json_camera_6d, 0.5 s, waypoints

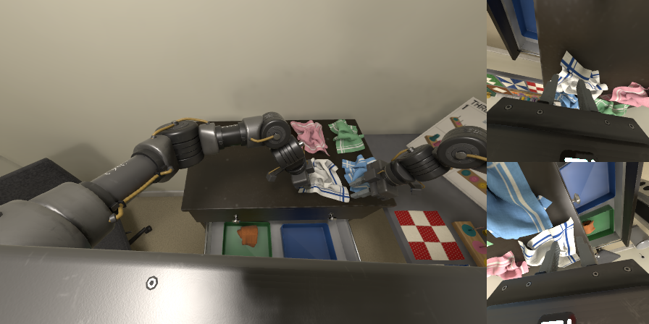R 384 97 643, -34 45 83, -21 82 -53, 33. L 223 68 664, 50 46 74, -3 -84 54, 35. Base. Camera 1053, 0 -54 -84
{"right": {"position": [0.384, 0.097, 0.643], "rotation": [0.918, 0.352, 0.184, -0.207, 0.820, -0.534], "gripper": 0.033}, "left": {"position": [0.223, 0.068, 0.664], "rotation": [-0.867, 0.292, 0.403, -0.029, -0.839, 0.544], "gripper": 0.035}, "base": [0.000, 0.000, 0.000]}

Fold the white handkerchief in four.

{"right": {"position": [0.383, 0.128, 0.692], "rotation": [0.918, 0.351, 0.182, -0.209, 0.821, -0.532], "gripper": 0.034}, "left": {"position": [0.229, 0.097, 0.709], "rotation": [-0.866, 0.293, 0.404, -0.031, -0.839, 0.543], "gripper": 0.035}, "base": [0.000, 0.000, 0.000]}
